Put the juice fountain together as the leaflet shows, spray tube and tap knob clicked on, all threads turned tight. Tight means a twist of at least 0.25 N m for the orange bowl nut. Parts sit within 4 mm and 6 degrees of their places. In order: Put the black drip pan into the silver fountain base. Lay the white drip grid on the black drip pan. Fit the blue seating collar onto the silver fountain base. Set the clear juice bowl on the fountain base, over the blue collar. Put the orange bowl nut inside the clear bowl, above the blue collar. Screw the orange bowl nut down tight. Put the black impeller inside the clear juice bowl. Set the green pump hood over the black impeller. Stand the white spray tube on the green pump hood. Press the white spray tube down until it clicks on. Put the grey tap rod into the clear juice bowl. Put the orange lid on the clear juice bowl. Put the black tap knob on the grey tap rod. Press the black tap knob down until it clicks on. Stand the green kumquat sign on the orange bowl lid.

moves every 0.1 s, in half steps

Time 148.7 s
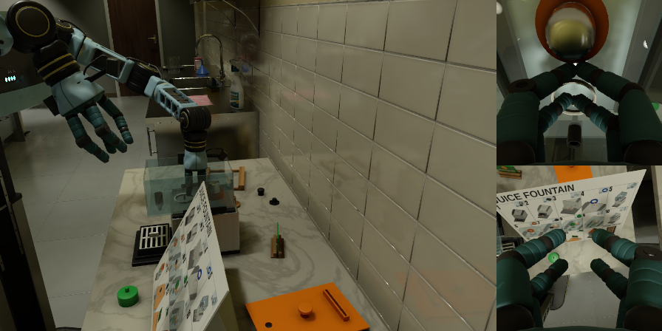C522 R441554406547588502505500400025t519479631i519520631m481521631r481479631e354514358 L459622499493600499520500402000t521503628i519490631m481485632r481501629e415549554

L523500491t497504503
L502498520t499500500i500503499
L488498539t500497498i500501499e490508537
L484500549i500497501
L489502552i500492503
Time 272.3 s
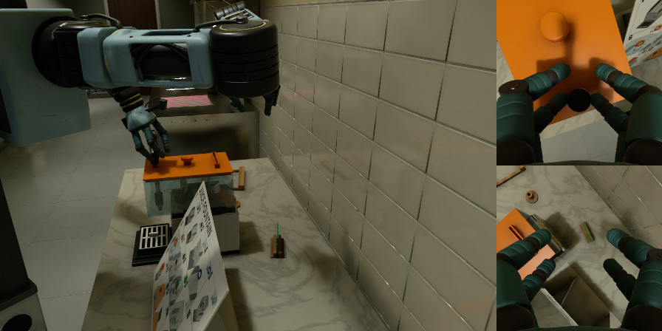C522 R505553482523588541587500451054t519464631i519535631m481536631r481465631e498515383 L437589494540591493485499401027t518526631i519482631m481480632r481520632e354548544

Li500487500m500514498r500486498
Lm500515497r500485497
hold
Li500497500m500515496
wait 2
L497498500
L497496500
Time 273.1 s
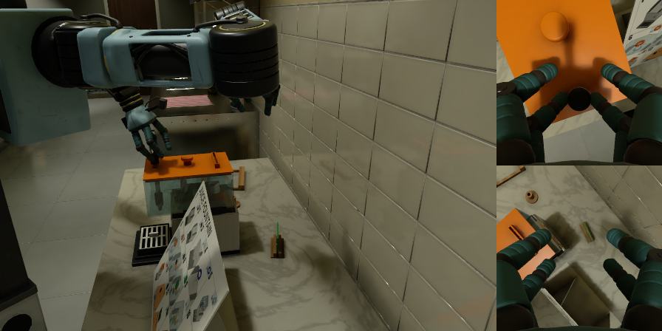C522 R505553482523588541587500451054t519464631i519535631m481536631r481465631e498515383 L437589495540591493485499401043t518529631i519471631m481481633r481519633e354548544

L497494500
L497492500
hold
hold
hold
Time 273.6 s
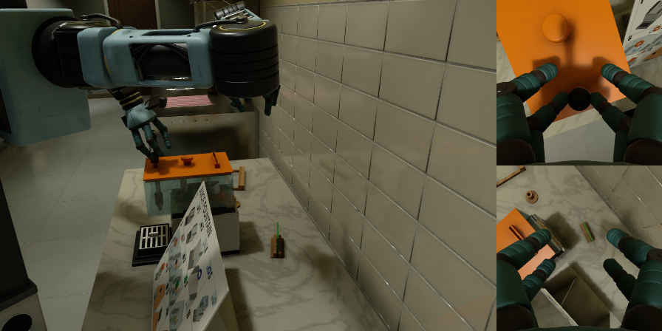C522 R505553482523588541587500451054t519464631i519535631m481536631r481465631e498515383 L437588495540591493485499401043t518529631i519471631m481481633r481519633e354547544

hold
L499502499
L499506499
L496510499
L496510499
hold
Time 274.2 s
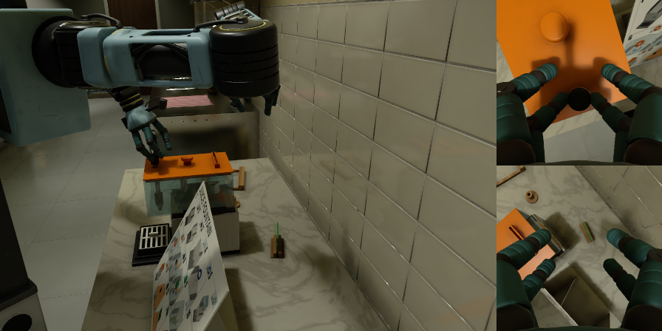C522 R505553482523588541587500451054t519464631i519535631m481536631r481465631e498515383 L437589494541591493485499401043t518529631i519471631m481481633r481519633e354548544

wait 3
Lm500507498r500493498
Lm500499500r500499500
Lt500502500i500498500m500498500r500502500
Lt500505500i500495500m500496500r500504500
Lt500508500i500492500m500488498r500514498
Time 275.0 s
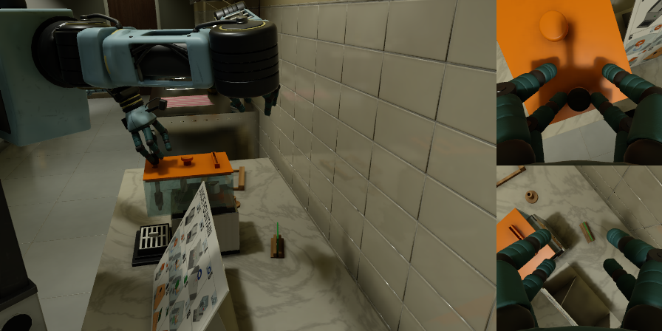C522 R505553482523588541587500451054t519464631i519535631m481536631r481465631e498515383 L437589494540591493485499401046t518531631i519469631m481479634r481521633e354548544

Lt500504500i500496500m500483497r500517497
Lt500499500i500501500m500489498r500511498
Li500502500m500496499r500504499
Lr500499500
hold
Lm500501500
Lr500499500
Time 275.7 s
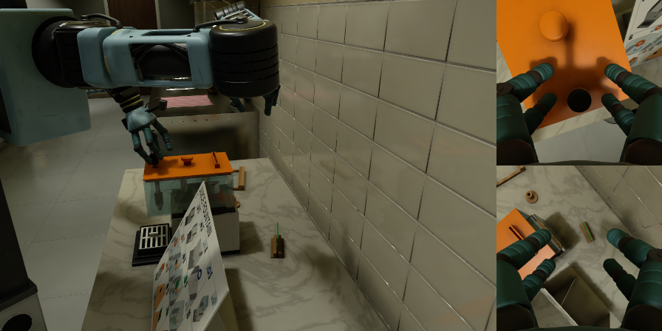C522 R505553482523588541587500451054t519464631i519535631m481536631r481465631e498515383 L437589494540591493485499401050t518533631i519467631m481466631r481534631e353548543

L497500500
hold
R497502500t500506500i500494500m500494500r500506500 L497496500
R500516500500498500500t500512500i500488500m500488500r500512500 L497482500
R503538503500496500500t500512500i500488500m500488500r500512500 L496466501
R511570506497492500500i500492500 L493448510500498500500
R514598509497488500500t500510497i500486496m500485496r500515496 L489438523500492500500
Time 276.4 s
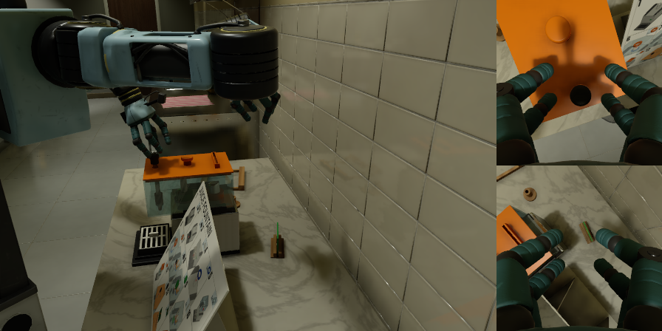C522 R506561482521589541589500454030t519477631i519524631m481524631r481476631e498516383 L436584495541591494486499401050t518533631i519467631m481467631r481533631e354546544

R518618510496484501500t500503500i500496500m500496500r500504500 L477432554501484499500
R520628511496482501500t500512496i500483494m500483494r500518493 L466434579501476499500
R523634511496480501500t500498501i500502501m500502501r500499501 L453442600501468499500
R521636510496478499500t500498501r500496501 L446448610501462499500
R521636510496478499500i500507503m500508503 L443454616501458499500
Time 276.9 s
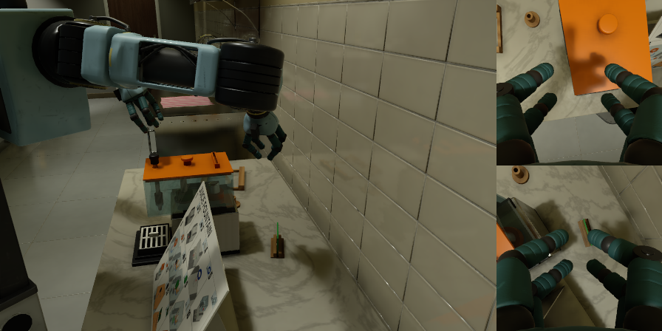C522 R511588485515590541594500467020t519481631i519517630m481517630r481483630e499522387 L429571514542591503506500400050t518533631i519467631m481467631r481533631e342539549

R521636510494478500500t500498501i500504502m500504502e510532547 L442458617503456497500
R524636510496478501500r500498501 L440460616503454497500
R524636510496478501500 L440460616503454497500
R524634510496478501500 L439458614501454496500
R524634510496480499500 L438458613501456496500
